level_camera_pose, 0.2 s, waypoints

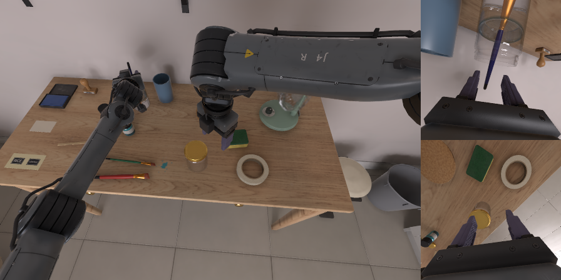R 17 469 300, 0 100 0, 71 0 -71, 65. L -314 515 611, -30 39 87, -94 0 -33, 48. Base. Head -6 58. Camera 1421, 0 85 53, 100 0 0
R504617325500600500571500429065 L421629403470539587406500467048 B500500500 E500500

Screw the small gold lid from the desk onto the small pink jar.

L423625396470539587406500467048
